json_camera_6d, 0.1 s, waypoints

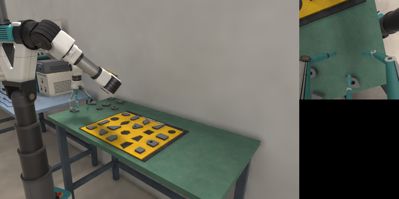R -487 64 1459, -1 95 30, -100 0 -2, 92, tips 0 -52 199, 45 26 199, -46 26 199. Base. Camera 572, 0 -95 -31
{"arm": {"position": [-0.487, 0.064, 1.459], "rotation": [0.020, 0.305, -0.952, -1.000, -0.004, -0.022], "gripper": 0.092, "thumb": [0.000, -0.052, 0.199], "index": [0.045, 0.026, 0.199], "middle": [-0.046, 0.026, 0.199]}, "base": [0.000, 0.000, 0.000]}

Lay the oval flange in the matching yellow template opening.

{"arm": {"position": [-0.544, 0.057, 1.535], "rotation": [0.250, 0.302, -0.920, -0.968, 0.072, -0.239], "gripper": 0.094, "thumb": [0.000, -0.053, 0.199], "index": [0.046, 0.026, 0.199], "middle": [-0.047, 0.027, 0.199]}, "base": [0.000, -0.001, 0.001]}
